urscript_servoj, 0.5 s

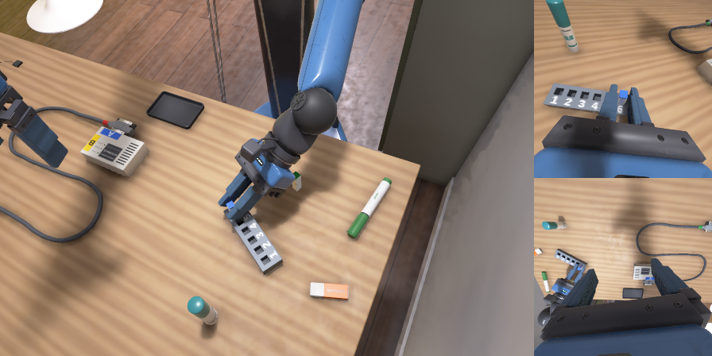R joints -12 38 77 0 -115 -172, 628 -99 281, 2 1 -100, 8 -100 0, 94. L joints 2 -3 76 54 -41 107, 536 112 44, 64 -51 -58, -63 -78 0, 21. Torso joints 818. Camera 776 332 636, -45 -26 -85, -32 94 -11
servoj([-0.2092, 0.6684, 1.3489, 0.0024, -1.9988, -3.0099]) # right
rq_move(0) # right
servoj([0.0296, -0.0472, 1.3342, 0.9408, -0.7100, 1.8761]) # left
rq_move(197) # left
set_torso([0.818])

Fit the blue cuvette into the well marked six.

servoj([-0.2094, 0.6671, 1.3523, 0.0023, -2.0005, -3.0097]) # right
servoj([0.0544, -0.0942, 1.4487, 0.8924, -0.7701, 1.9334]) # left
rq_move(120) # left
